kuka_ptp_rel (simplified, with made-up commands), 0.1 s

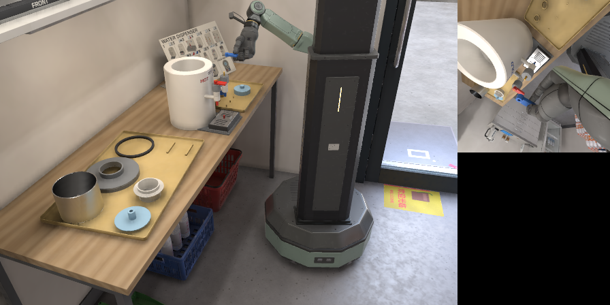R joints -77 0 122 56 -105 118, -57 426 1104, -96 29 0, 0 0 -100, 0, tips 20 43 148, 22 67 150, 8 54 76, -13 52 67. Torso joints 771. Base. Camera -1681 362 1683, 83 6 -55, 4 -100 -4

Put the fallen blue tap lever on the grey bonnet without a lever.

PTP_REL {A1 0.00, A2 -0.04, A3 0.06, A4 0.00, A5 -0.01, A6 0.01}
SET_base({forward -0.2, left 0.0, turn_left 0.14})
